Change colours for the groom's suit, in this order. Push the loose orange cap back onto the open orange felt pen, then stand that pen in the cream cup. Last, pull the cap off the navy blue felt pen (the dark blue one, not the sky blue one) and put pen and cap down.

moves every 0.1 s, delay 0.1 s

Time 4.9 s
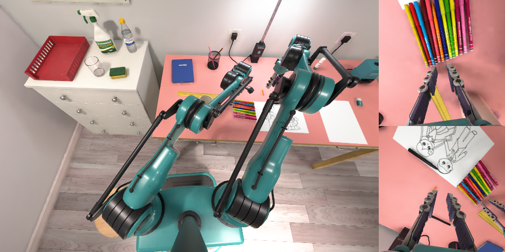C564 R623683407500600499405499468026e579587316 L568707394500600500480500402025e508610312

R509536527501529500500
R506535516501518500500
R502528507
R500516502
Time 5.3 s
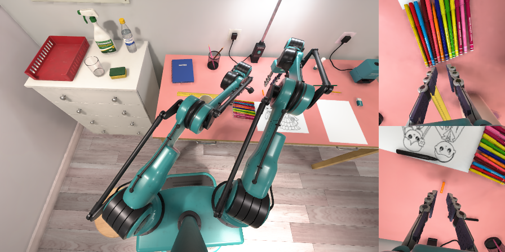C564 R627695417499600500400499504026e582604324 L568707393500600500480500402025e508610312

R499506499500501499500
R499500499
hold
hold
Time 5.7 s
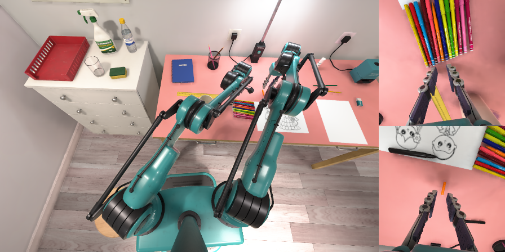C564 R627700418500600500400500507026e583607325 L568707393500600500480500402025e508610312

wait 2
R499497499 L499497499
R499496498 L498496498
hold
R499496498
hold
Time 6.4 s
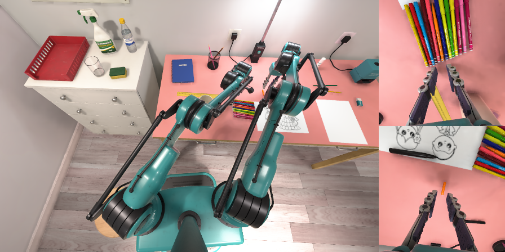C564 R627699417500600500400500507026e582607325 L568707393500600500480500402025e508610312

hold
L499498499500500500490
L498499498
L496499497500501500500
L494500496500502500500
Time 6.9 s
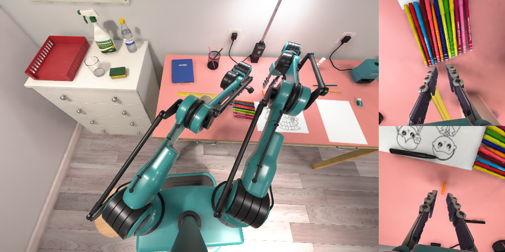C564 R627699417500600500400500507026e582606325 L567707393500600500480500402017e507610312

L493500495
L495502496500502500500
L497503497
R499498499 L499504499
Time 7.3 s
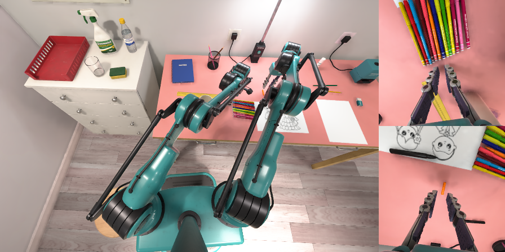C564 R627699417500600500400500507026e582606325 L566707392500600500478500402015e507608311

L499505499
L499505499
L499505499
L499505499
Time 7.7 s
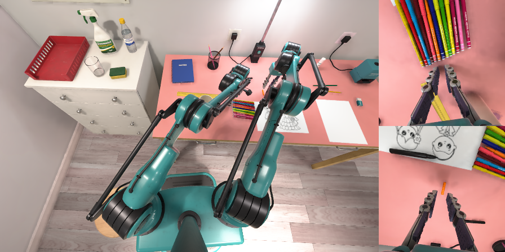C564 R627699417500600500400500507026e582607325 L566709392500600500477500403015e507609311

L499505499
L499505499
L499504499
L499498499
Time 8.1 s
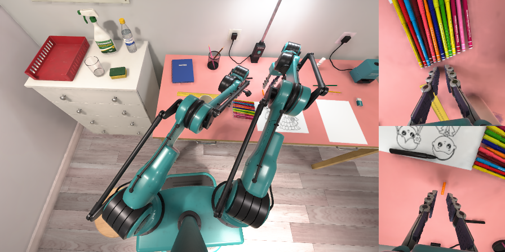C564 R627699418500600500400500507026e582607325 L566711392500600500477500403015e507610312

hold
hold
hold
hold
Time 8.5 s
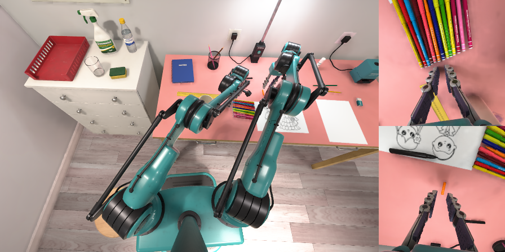C564 R627699417500600500400500507026e582607325 L566711392500600500477500403015e507610312

hold
R499501498 L502498498
R498505497 L505498497
R497513494500499500500 L509497496
R496519493 L512497496
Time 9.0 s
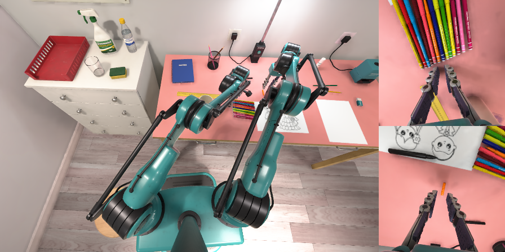C564 R627700417500600500400500507026e582607325 L567711391500600500477500403015e508610312

R496523493 L514498496
R496523494500499500500 L514499495
R497519496 L513499496
R498513498 L510498496
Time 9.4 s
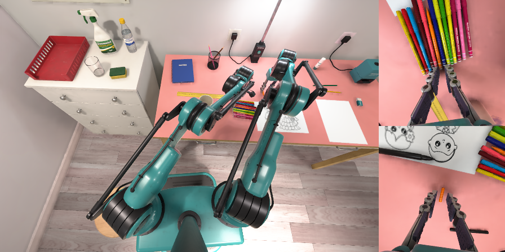C564 R626708415500600500400500506026e583608325 L571711390500600500477500403015e509612311

R499506499
hold
hold
R499498499500500500474 L499498499500500500485
hold
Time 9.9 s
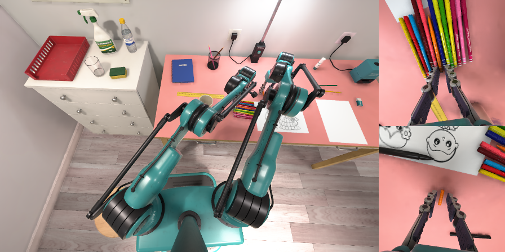C564 R626711415500600500400500505026e583610326 L573711390500600500477500403015e511614311

hold
hold
hold
hold
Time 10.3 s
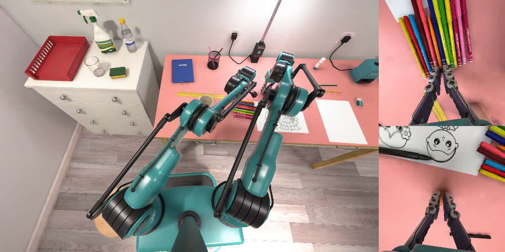C564 R626711415500600500400500505008e583610326 L573711390500600500477500403006e511614311

R500498499
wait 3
R499493499 L500493499
R499486499 L500485499
R498473499501499500500 L499471498499498499500
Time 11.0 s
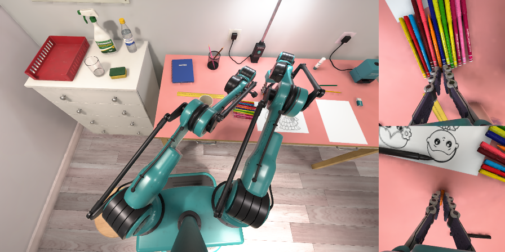C564 R626711415500600500400500505008e583610326 L573710390500600500477500403006e511614311

R497462498501496500500 L497460495497494499500
R491459496504484501500 L492461488493483497500
R485463495506471502500 L488469482488472495500
R479475494509458503500 L485480478484464494500
